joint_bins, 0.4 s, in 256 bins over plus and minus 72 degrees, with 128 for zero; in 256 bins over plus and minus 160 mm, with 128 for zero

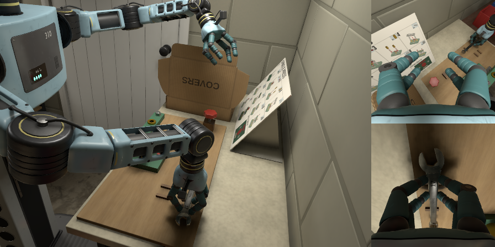R joints 77 31 -91 70 -98 79 50, 563 -180 888, 0 0 -100, -99 16 0, 14, tips 19 -15 130, 19 16 131, -19 14 130, -19 -13 130. L joints 89 57 -73 81 -70 61 -120, 634 236 1173, 49 -59 -64, -77 -64 0, 53, tips 19 35 131, 19 -34 131, -19 -34 131, -19 34 131. Torso joints 740. Base. Camera 563 -669 1443, -4 85 -52, 99 9 7

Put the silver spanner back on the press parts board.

126 127 127 126 127 126 128 0 128 128 128 128 128 128 128 128 128 128 128 128 128 128 128 128 128 128 128 122 128 128 128 128 128 128 128 128 128 128 128 128 128 128 128 128
